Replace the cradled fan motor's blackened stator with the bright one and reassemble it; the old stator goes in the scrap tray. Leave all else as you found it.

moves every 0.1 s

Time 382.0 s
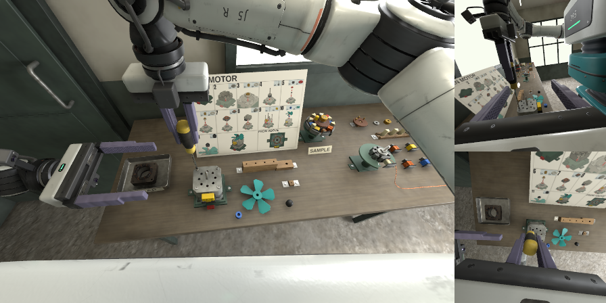C554 R472579316500600501600500493029e545524306 L453581297599506511511500401112e359539231 E499554

R501503499500558501500
R500503500499558501500
R500503500499559500500
R500503499499559500500
R500503499500558501500
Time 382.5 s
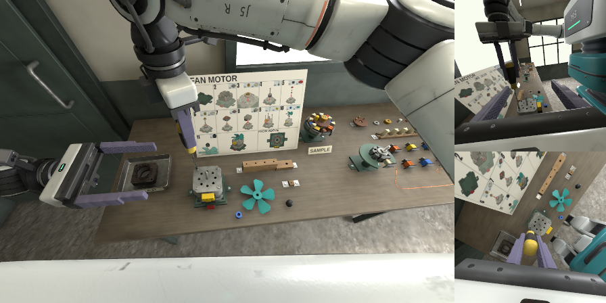C554 R472579316500600500549500413029e546521305 L454581297599506511511500401112e359539231 E499554

R500503499500558501500
R500503499499559501500
R499503499499559501500e501493499
R499503499499558500500
R499503499500558500500
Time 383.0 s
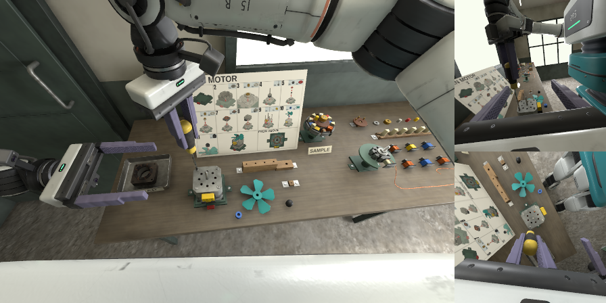C554 R472579316500600500437501422029e546518305 L453581297599506511511500401112e359539231 E499554

R499503499500559501500
R499503499500559501500
R499503500499558501500
R499503500499558501500
R499503500500559501500
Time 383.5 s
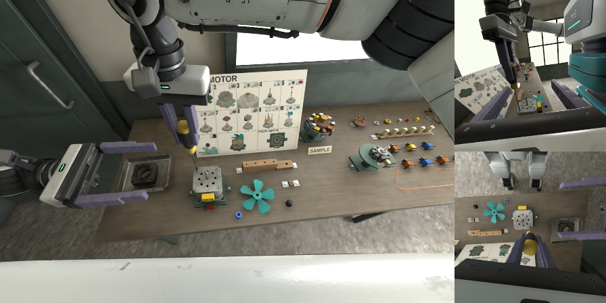C554 R472579316500600500402500520029e546514304 L453581297599506511511500401112e359539231 E499554

R499503500500559500500
R499503500499558500500
R499503501499554501500
R499503500500534501500
R499503500500513500500
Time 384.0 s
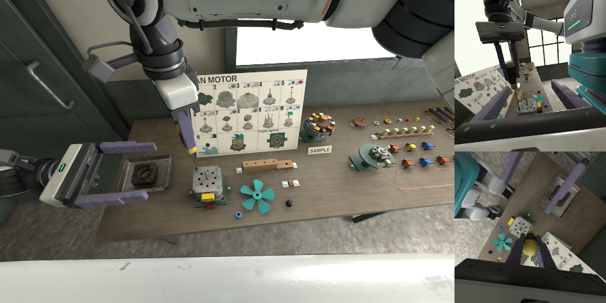C554 R472579316500600501449500586029e546510302 L453581297599506511511500401112e359539231 E499554

hold
hold
R500500500500496501500
R500497500500488501500
R500496500500469500500
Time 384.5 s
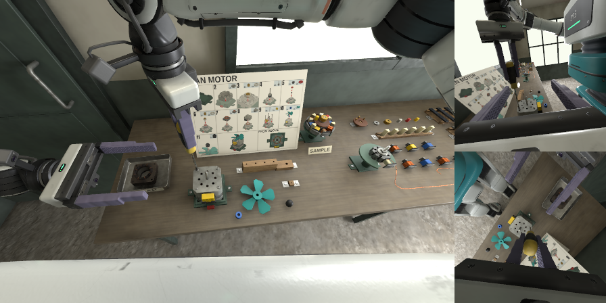C554 R472578316500600500438500578029e546510302 L453581297599506511511500401112e359539231 E499554

R500498499500451500500
R501500499500443500500
R501500500500442500500
R501500500500442500500
R500499500500441500500
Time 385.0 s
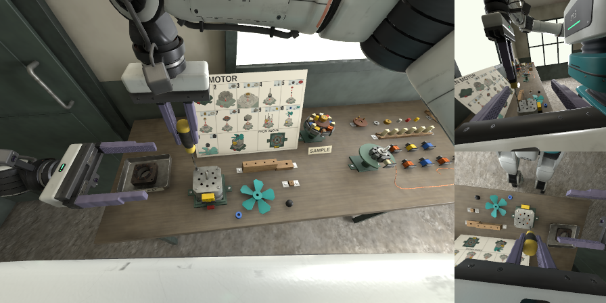C554 R472578315500600500402500482029e546515304 L453581297599506511511500401112e359539231 E499554

R501500500500441500500
R500500501500442500500
R500500501500442500500
R500499501500441500500
R500500500500441500500
